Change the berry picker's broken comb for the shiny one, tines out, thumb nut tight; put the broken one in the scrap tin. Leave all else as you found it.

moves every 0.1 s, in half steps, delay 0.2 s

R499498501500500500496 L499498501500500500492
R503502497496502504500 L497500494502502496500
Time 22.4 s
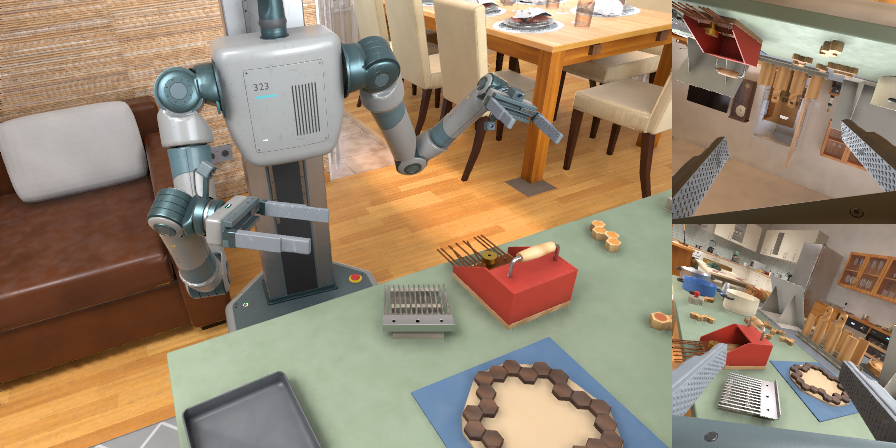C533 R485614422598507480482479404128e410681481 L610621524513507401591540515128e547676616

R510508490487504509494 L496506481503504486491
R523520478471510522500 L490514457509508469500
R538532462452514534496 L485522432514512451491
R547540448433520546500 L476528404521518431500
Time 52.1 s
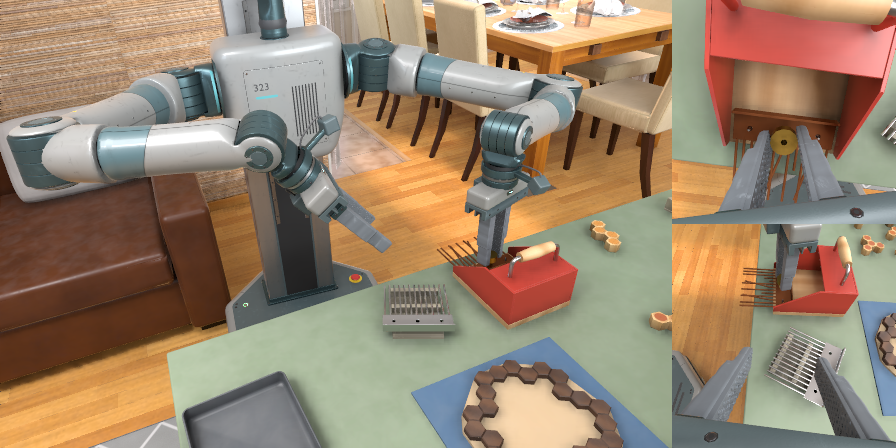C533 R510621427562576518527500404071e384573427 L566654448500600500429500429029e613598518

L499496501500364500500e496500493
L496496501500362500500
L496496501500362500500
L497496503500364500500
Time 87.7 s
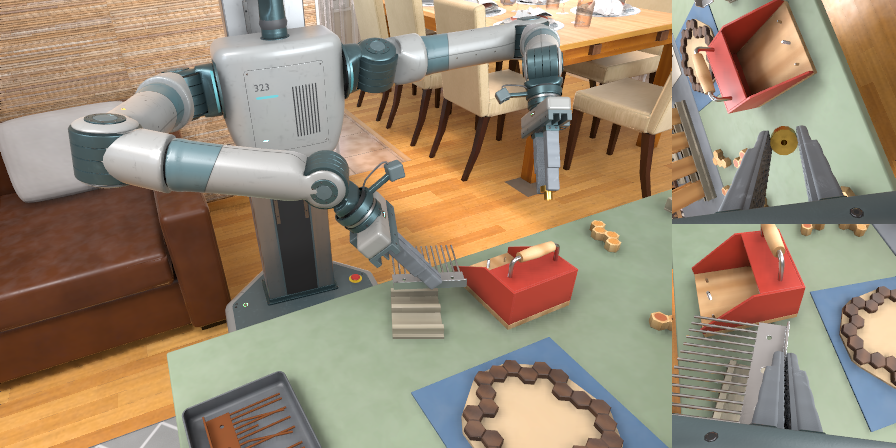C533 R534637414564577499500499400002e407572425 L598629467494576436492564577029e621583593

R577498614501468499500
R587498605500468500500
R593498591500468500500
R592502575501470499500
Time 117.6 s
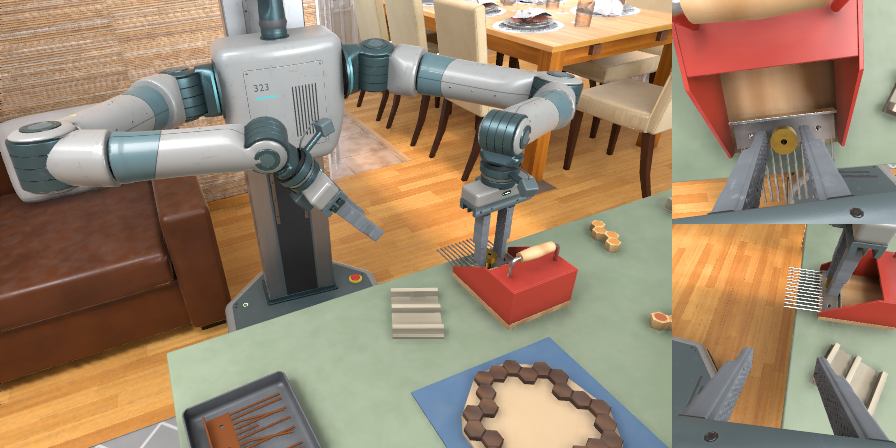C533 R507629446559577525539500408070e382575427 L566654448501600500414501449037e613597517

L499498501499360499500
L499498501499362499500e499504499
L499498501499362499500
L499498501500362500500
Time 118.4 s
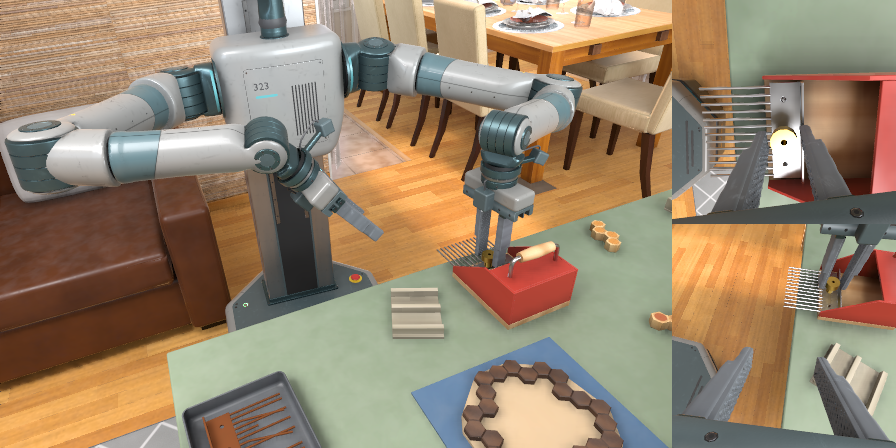C533 R507629446559577525539500408070e382574427 L567654448500600501559500420037e613599517

L499496501499362499500
L499498501500360500500
L499498501500360500500
L499498501500360500500
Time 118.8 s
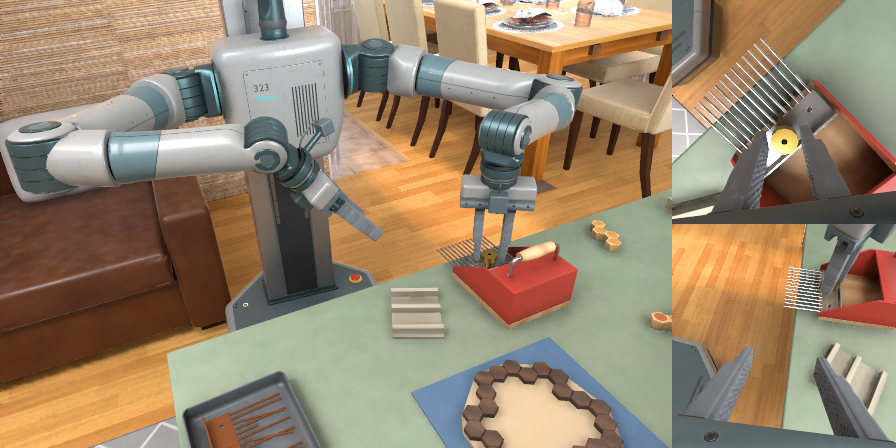C533 R507629446559577525539500408070e382575427 L566654448500600501599500490037e613599517

L499498501499362499500
L499498501499362499500
L499498501499362499500
L497498500500360500500e499504499
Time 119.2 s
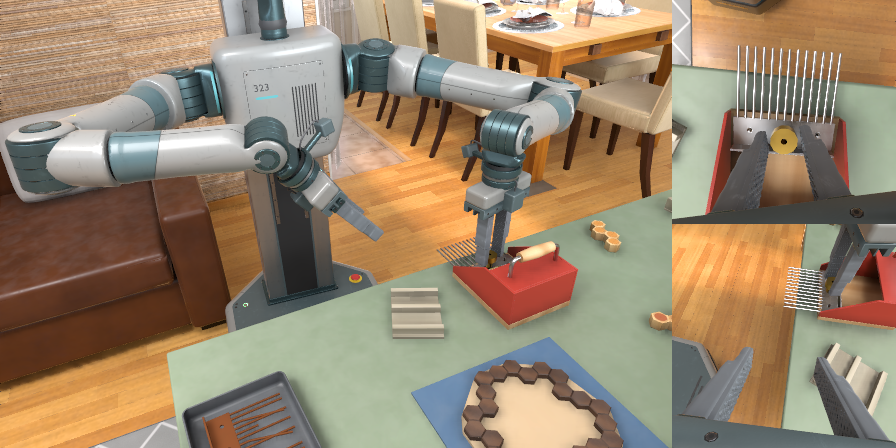C533 R507629446559577525539500408070e382575427 L566654448500600501574500567037e613600517

L499498501500360500500
L499498501500360500500
L499498501500368500500
L499498501500408500500
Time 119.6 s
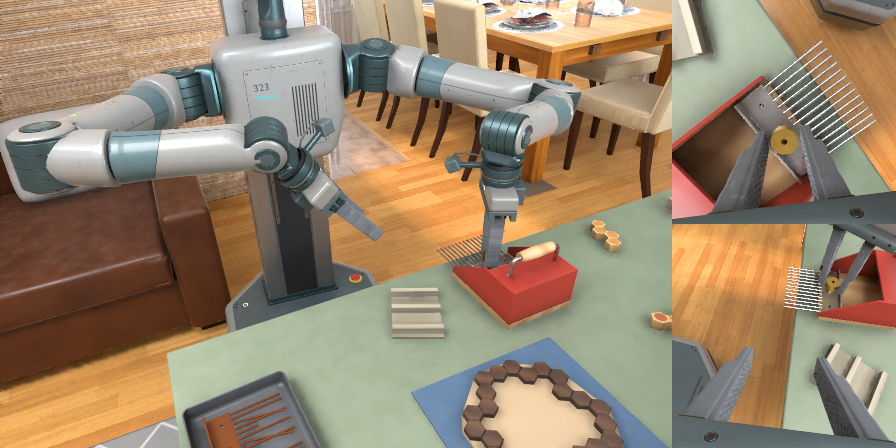C533 R507629446559577525539500408070e382575427 L566654447500600500500500600037e613601517

L499498501500452500500
hold
hold
hold
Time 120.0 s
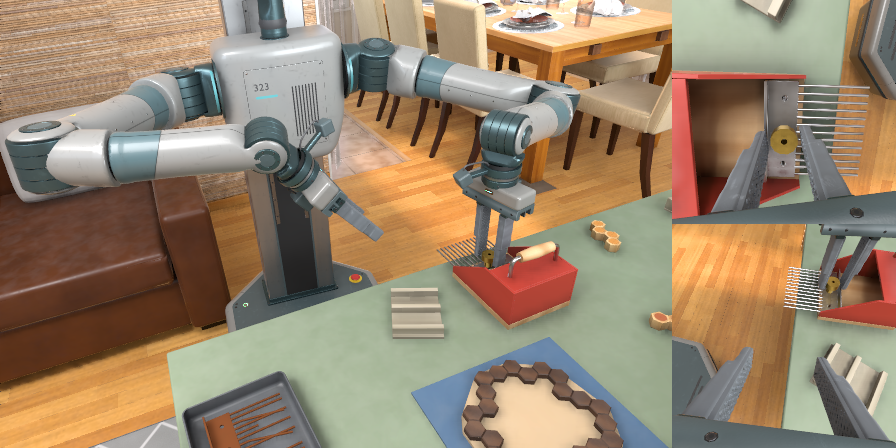C533 R507629446559577525539500408070e382575427 L566654448500600500443500582037e613602517

L497498500500500500486
hold
hold
hold
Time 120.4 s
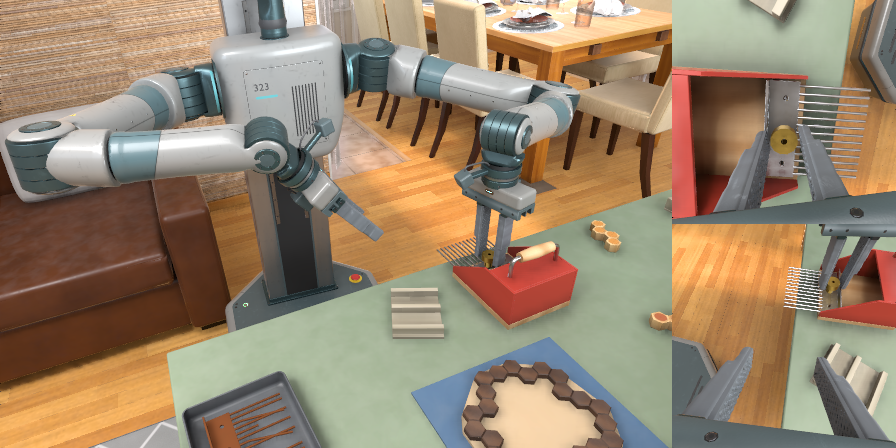C533 R507629446559577525539500408070e382575427 L566654448500600500442500581029e613602517

L499498501500508500500
L499498501500546500500
L499498501500590500500
L499498501500624500500
L499498501500636500500e501490499
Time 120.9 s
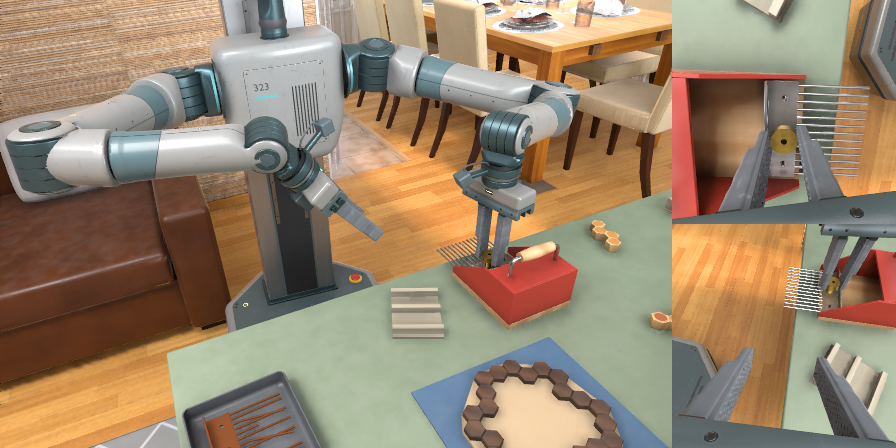C533 R507629446559577525539500408070e382575427 L566654448500600500448500585029e613602517

L499498501500638500500
L497498503500638500500
L497498503500640500500
L497498503500640500500
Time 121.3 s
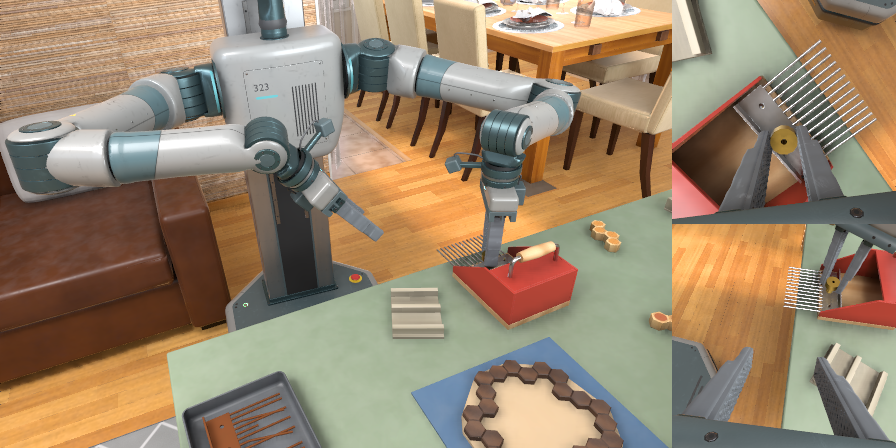C533 R507629446559577525539500408070e382575427 L566654447500600500522500598029e613601517

L497498503500640500500
L497498503500640500500
L499498501500640500500
L499498501500640500500e500490497
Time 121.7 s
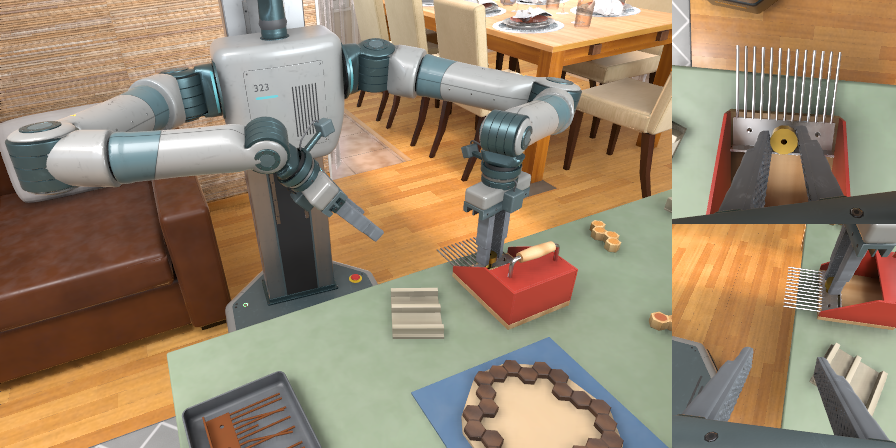C533 R507629446559577525539500408070e382575427 L566654447500600500587500550029e613600517

L499498501500638500500
L499498501500638500500
L499498501500638500500
L499498501500640500500
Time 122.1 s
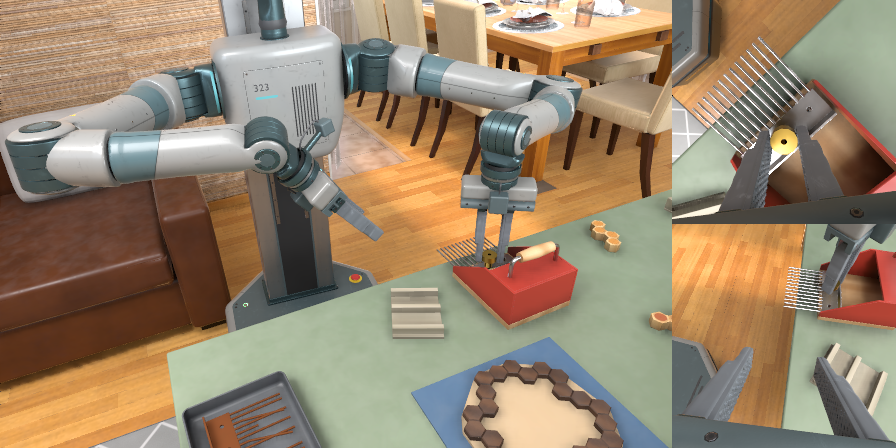C533 R507629446559577525539500408070e382575427 L566654447500600500595500469029e613599517

L499498501500640500500
L499498501500640500500
L499498501500640500500
L499498501500640500500e499490496
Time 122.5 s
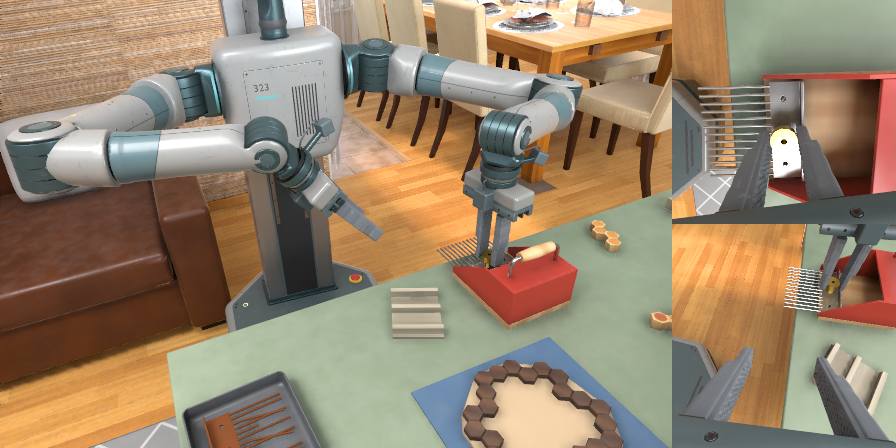C533 R507629446559577525539500408070e382575427 L566654447500600500541500409029e613598517

L499498501500638500500
L499498501500638500500
L499498501500640500500
L499498501500640500500
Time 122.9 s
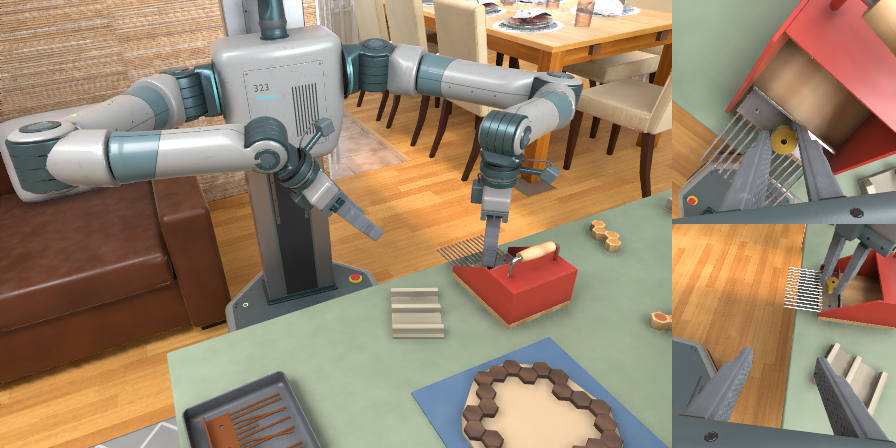C533 R507629446559577525539500408070e382575427 L566654448500600500460500408029e613597517

L499498501500640500500
L499498501500632500500
L499498501500592500500
L499498501500548500500
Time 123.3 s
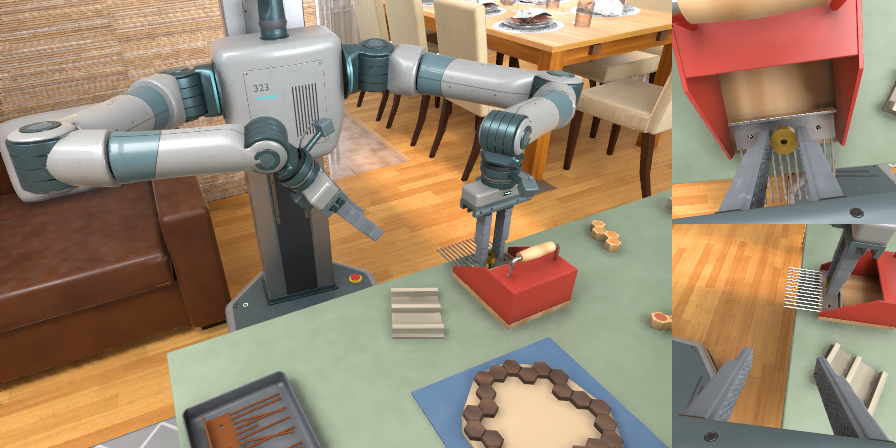C533 R507629446559577525539500408070e382575427 L566654448500600500405500468029e614597518

hold
hold
hold
L499498501500500500510
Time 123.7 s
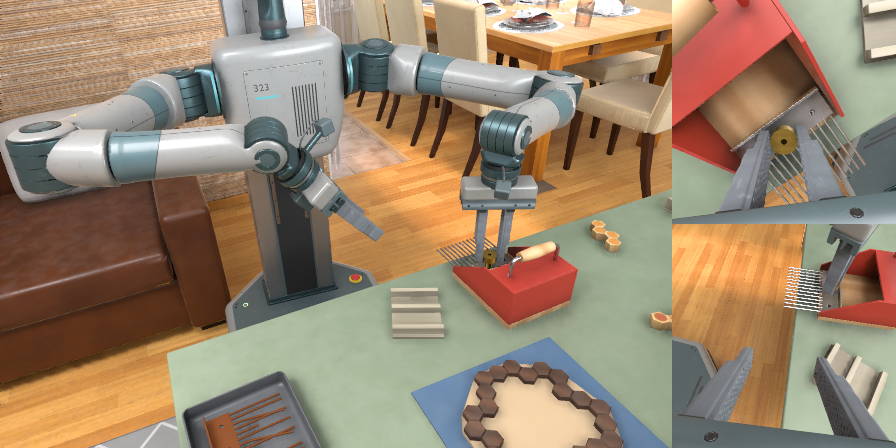C533 R507629446559577525539500408070e382575427 L566654448500600500400500509029e614597518

L499498501500500500508
hold
hold
L499496501500492500500
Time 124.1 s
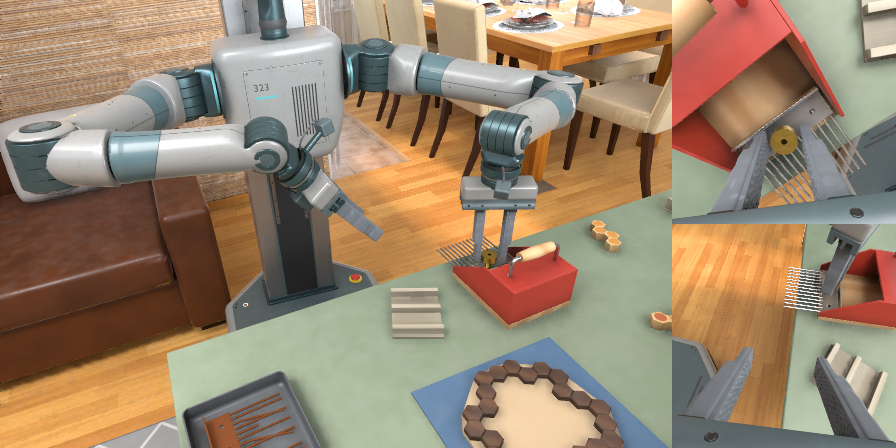C533 R507629446559577525539500408070e382575427 L566654448500600500400500509037e614597518

L499496501500454500500
L499498501500410500500e496500493
L497498500500378500500
L497498500500364500500
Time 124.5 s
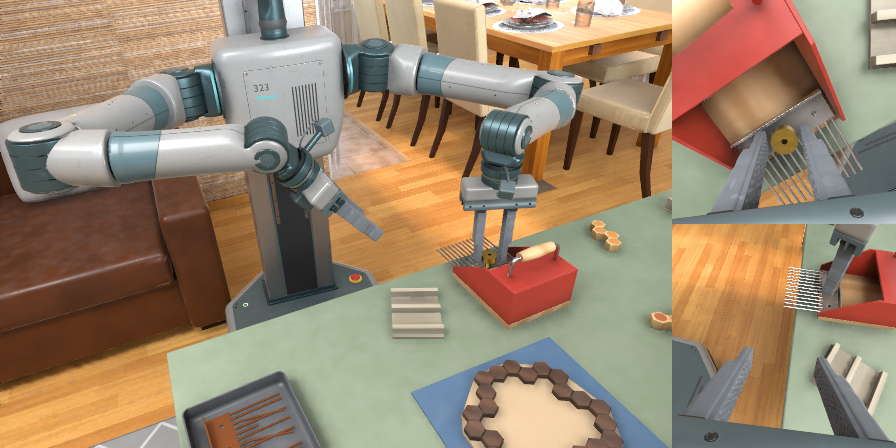C533 R507629446559577525539500408070e382575427 L566654448500600500401500486037e614597518

L499498501500362500500
L499498501500360500500
L499498501500360500500e496500493
L497498503500360500500
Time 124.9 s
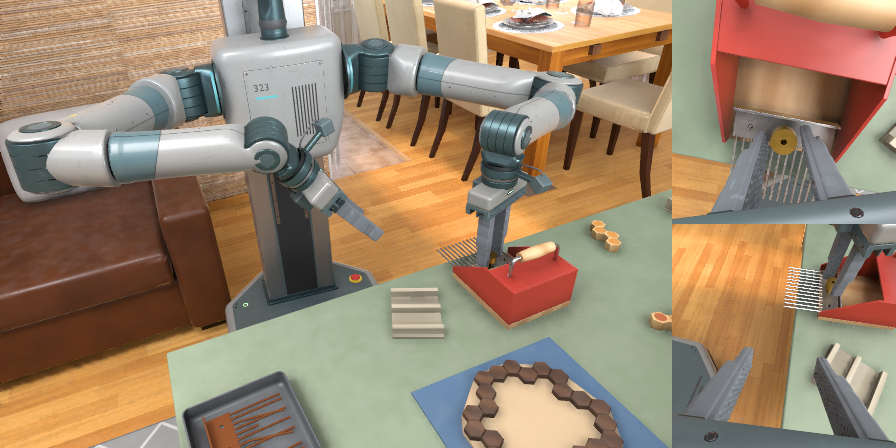C533 R507629446559577525539500408070e382575427 L566654447500600500434500425037e613597517

L497498503500362500500
L497498503500362500500
L499498501501362499500
L499498501501360499500
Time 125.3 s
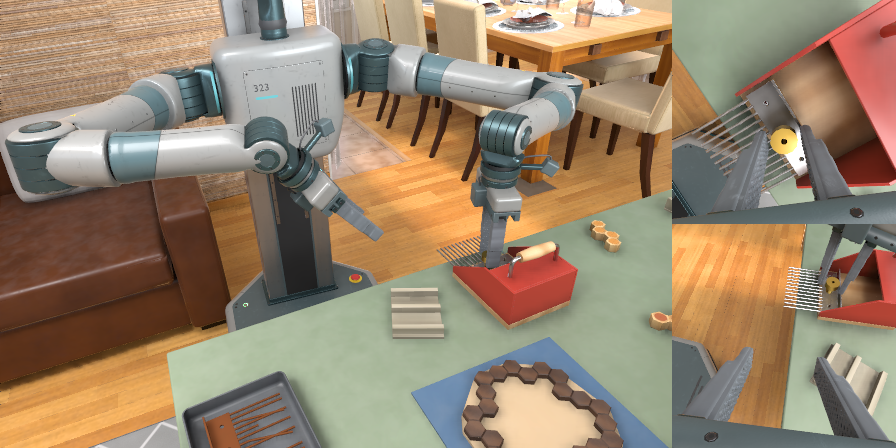C533 R507629446559577525539500408070e382575427 L566654448500600500512500401037e613597517

L499498501499360499500
L499498501499360499500
L499498501499362499500e500502500
L499498501500362500500
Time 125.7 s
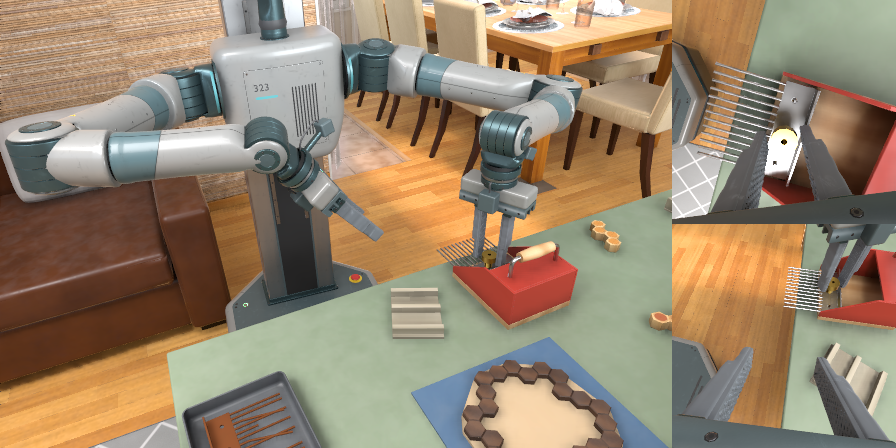C533 R507629446559577525539500408070e382575427 L566654448500600501581500442037e613599517

L497496500500360500500
L499496501500360500500
L499498501500360500500
L499498501500362500500
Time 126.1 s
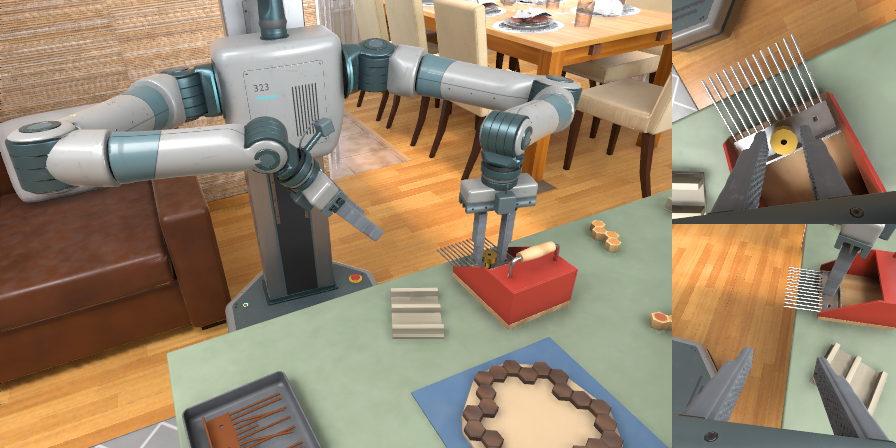C533 R507629446559577525539500408070e382575427 L566654448500600501598500521037e613599517

L499498501500362500500
L499498501499362499500e499502499
L499498501500360497500
L497498503501360499500
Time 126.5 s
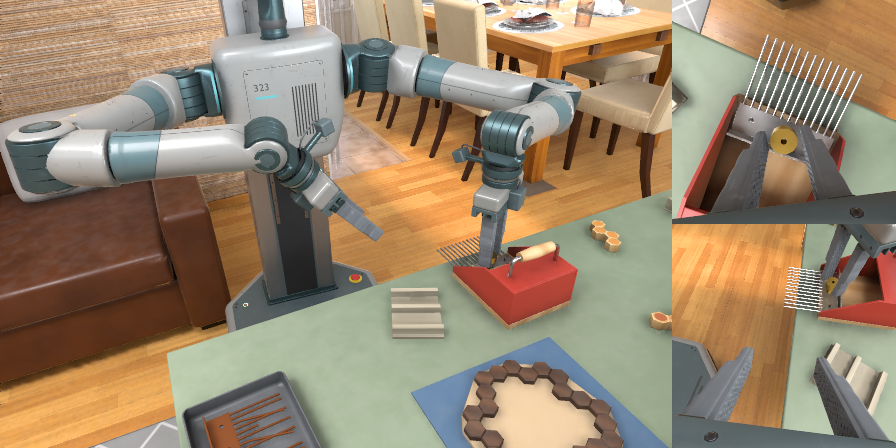C533 R507629446559577525539500408070e382575427 L566654447499600500550500587037e613601517

L497498500500360500500
L499498501500368500500
L499498501500408500500
L499498501500452500500
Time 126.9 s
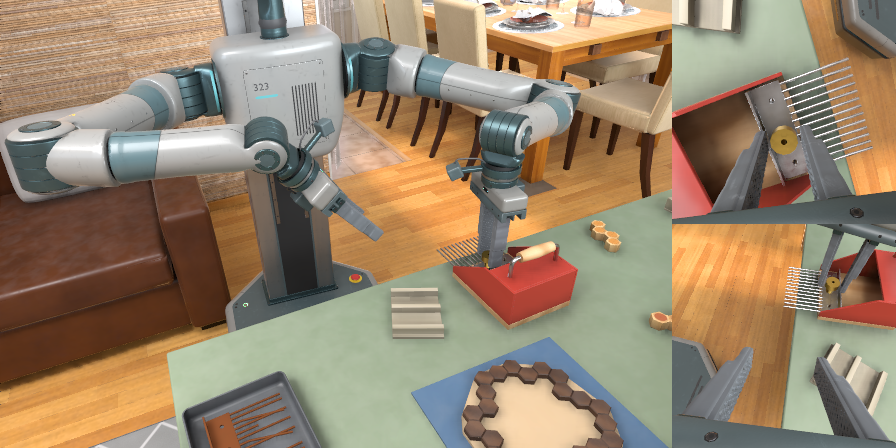C533 R507629446559577525539500408070e382575427 L566654447500600500469500595037e613601517

hold
hold
hold
L499496501500500500486
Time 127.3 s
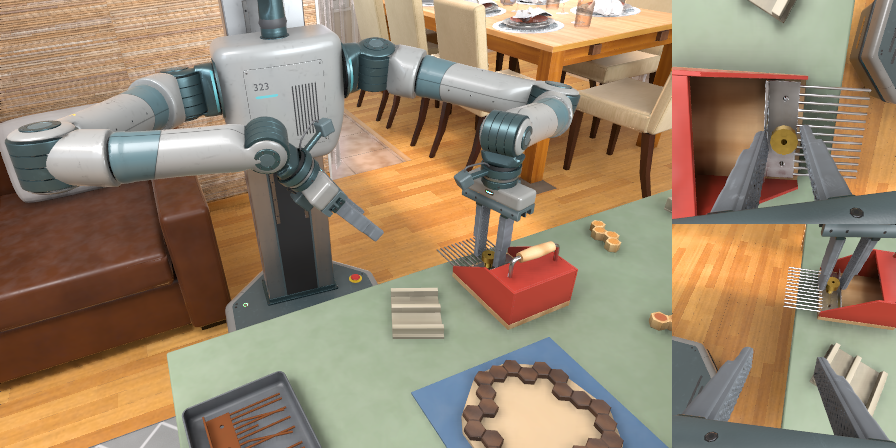C533 R507629446559577525539500408070e382575427 L566654447500600500442500581037e612602517

hold
hold
hold
L499498501500508500500
L499498501500546500493
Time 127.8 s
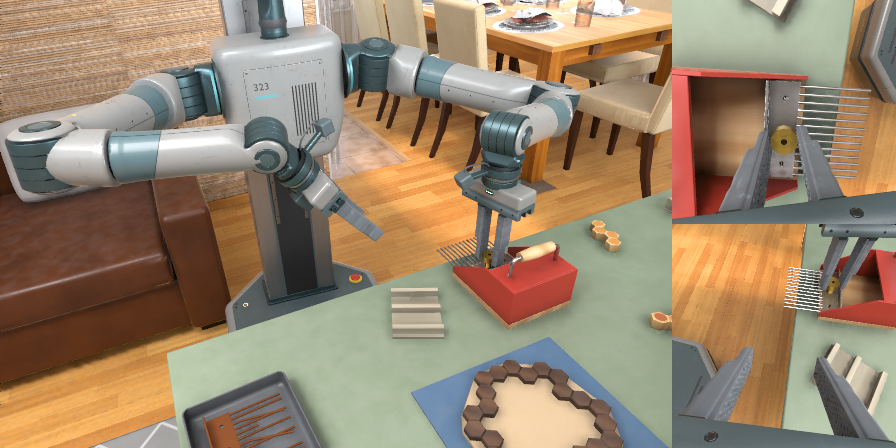C533 R507629446559577525539500408070e382575427 L566654448500600500442500581029e612602517

L499498501500590500504
L499498501500624500500
L499498501500636500500e501492499
L499498501500638500500
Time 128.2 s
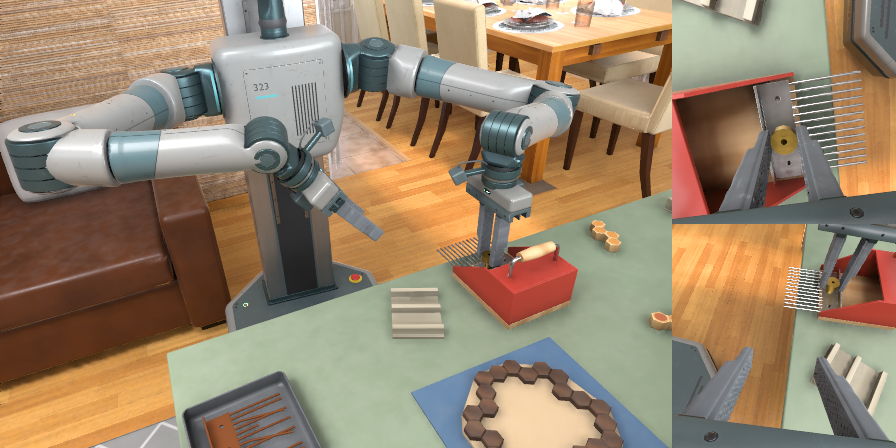C533 R507629446559577525539500408070e382574427 L566654448500600500471500596029e612602517

L499498501500638500500
L499498501500640500500
L499498501500640500500
L499498501500640500500
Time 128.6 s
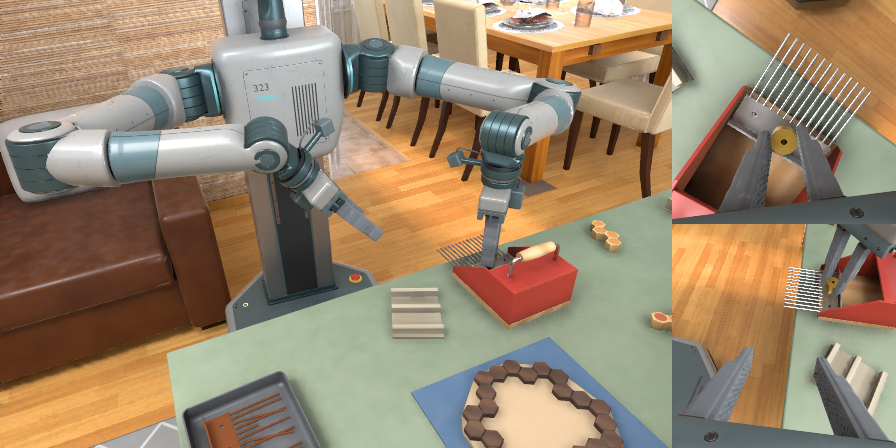C533 R507629446559577525539500408070e382575427 L566654448500600500550500586029e613601517

L499498501500640500500e500490497
L499498501500640500500
L499498501500638500500
L499498501500638500500
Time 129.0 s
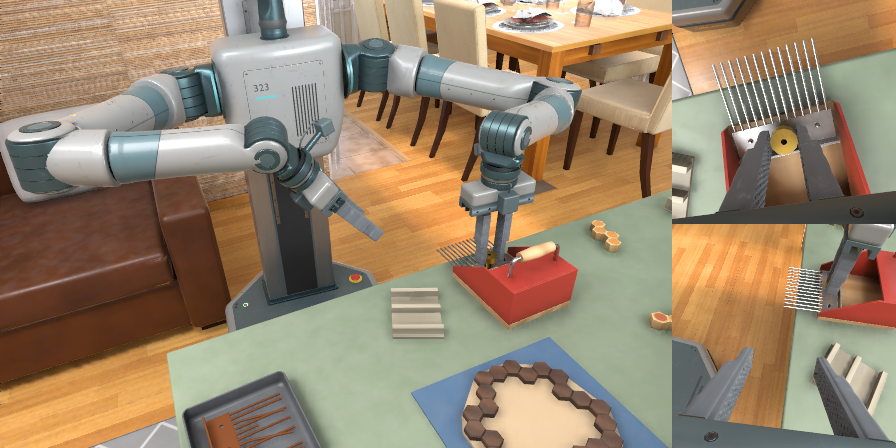C533 R507629446559577525539500408070e382575427 L566654448500600500598500520029e613600517

L499498501500640500500
L499498501500640500500
L499498501500640500500
L499498501500638500500
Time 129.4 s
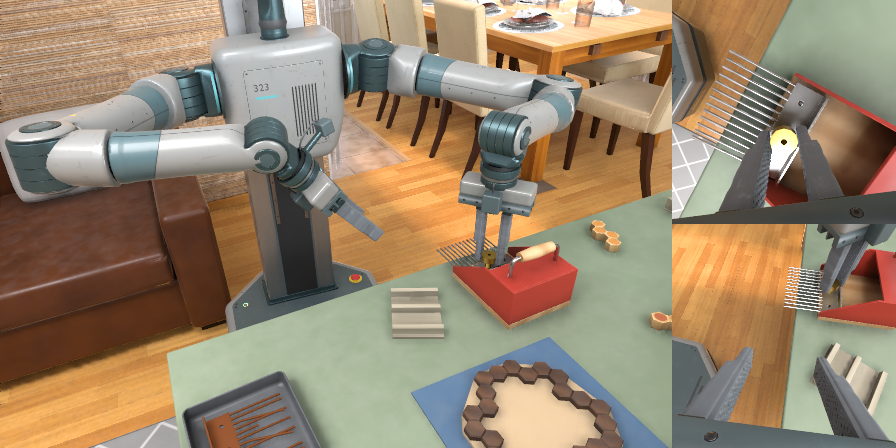C533 R507629446559577525539500408070e382575427 L566654448500600500581500441029e613599517

L499498501500640500500
L499498501501640499500e500490497
L499498501501640499500
L499498501501638499500
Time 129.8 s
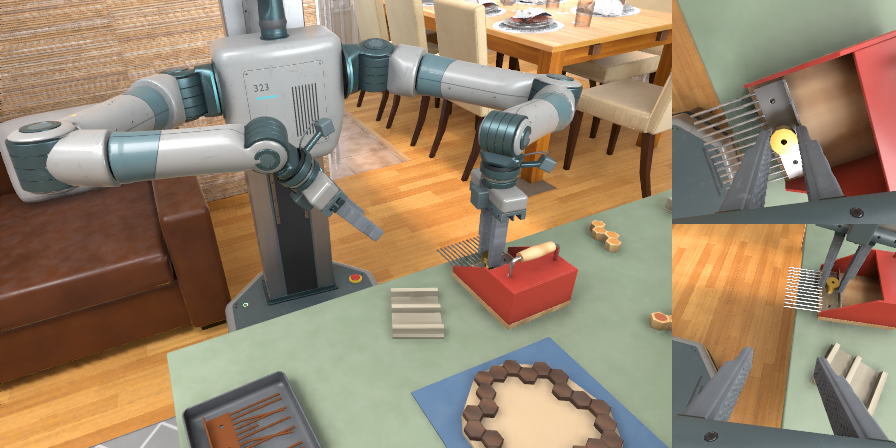C533 R507629446559577525539500408070e382575427 L566654448500600500511500401029e613598517

L499498501501638499500
L499498501501640499500
L499498501501640499500
L499498501500640500500
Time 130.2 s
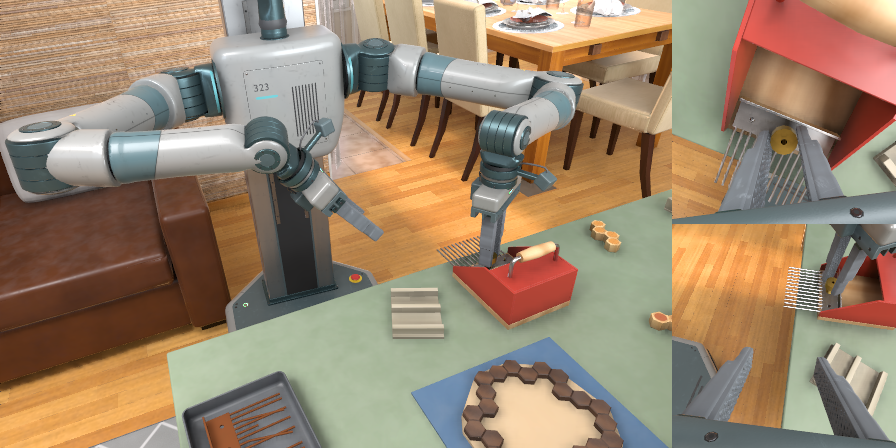C533 R507629446559577525539500408070e382575427 L566654448500600500434500425029e613597518

L499498501500632500500
L499498501500592500500
L499498501500548500500
hold
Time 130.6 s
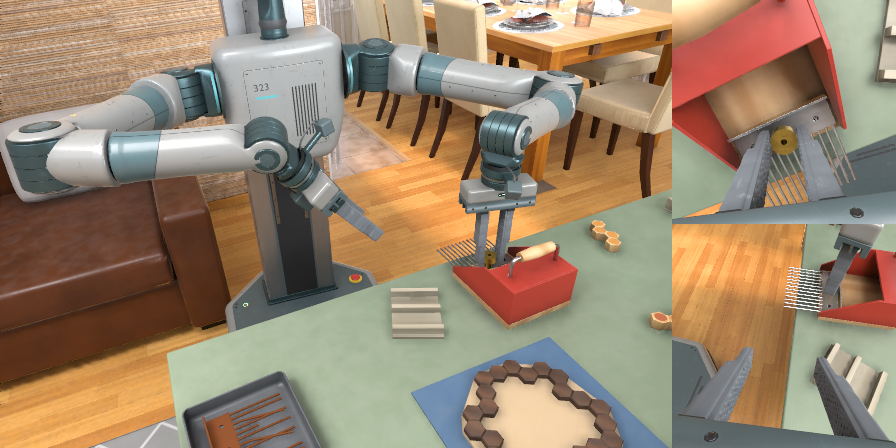C533 R507629446559577525539500408070e382575427 L566654448500600500400500496029e614597518

hold
hold
L499498501500500500510
L499498501500500500508
hold
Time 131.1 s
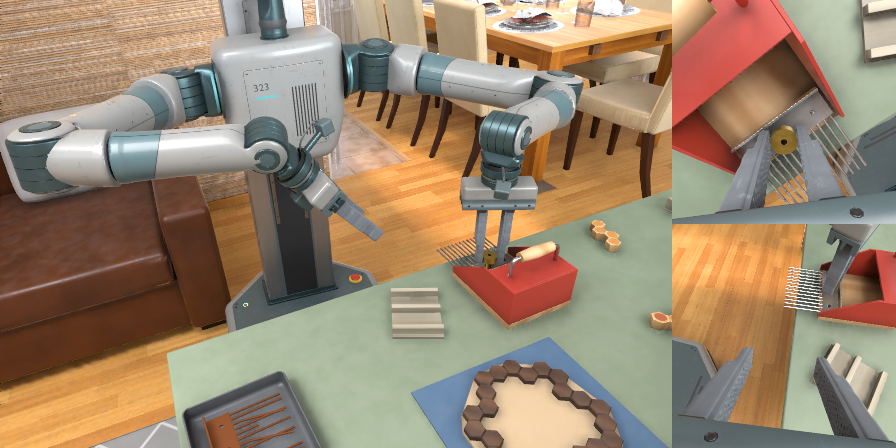C533 R507629446559577525539500408070e382575427 L566654448500600500400500509029e614597518

hold
L499496501500494500500
L499496501500456500500e497496494
L499496501500414500500
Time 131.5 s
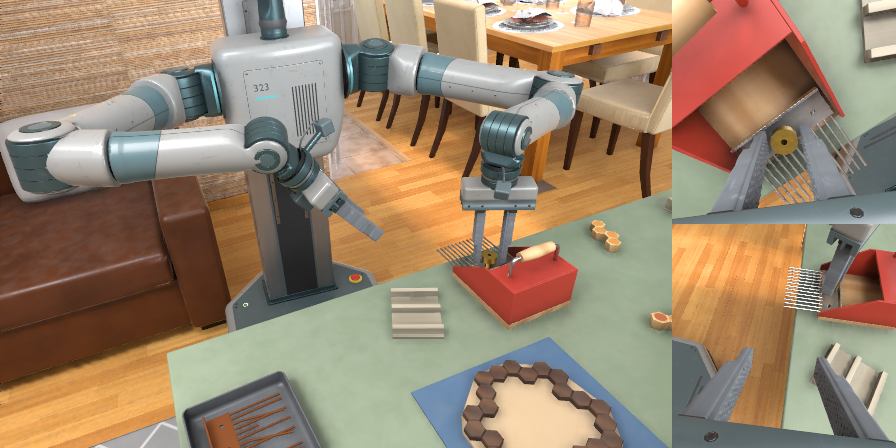C533 R507629446559577525539500408070e382575427 L566654447500600500400500509037e614597518

L499498501500382500500
L497498503500372500500
L499498501500368500500
L499498501500368500500
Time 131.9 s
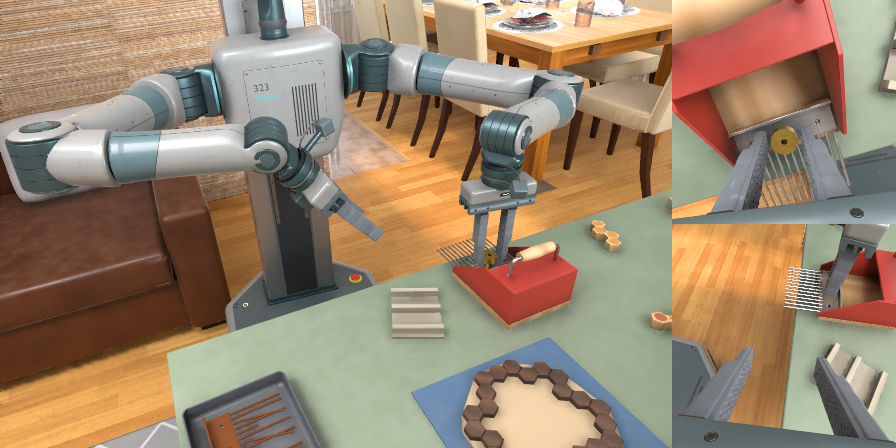C533 R507629446559577525539500408070e382575427 L566654447500600500405500469037e614596518

L499498501500368500500e496502493
L499498501500368500500
L497498500500368500500
L499498501500368500500
